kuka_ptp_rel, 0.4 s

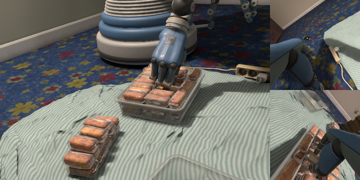R joints 61 14 5 66 80 32 -10, 374 -538 65, -18 6 -98, 5 -100 -7, 25, tips 26 39 198, 28 110 200, 11 70 120, -19 65 106. L joints 67 -6 43 83 27 66 -49, 498 -96 240, 0 0 -100, -100 0 0, 154, tips 26 17 196, 37 -167 198, 7 -168 200, -22 -169 194. Torso joints 15. Camera 761 -1420 546, -47 76 -45, 87 48 -9

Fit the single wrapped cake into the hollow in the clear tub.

R: PTP_REL {A1 8.11, A2 -0.20, A3 -3.18, A4 11.90, A5 -5.68, A6 -0.07, A7 7.81}
R: GRIP(25.7)
L: PTP_REL {A1 -0.11, A2 -0.03, A3 -0.04, A4 -0.16, A5 -0.06, A6 -0.07, A7 0.01}
SET_torso({t1 1.1})
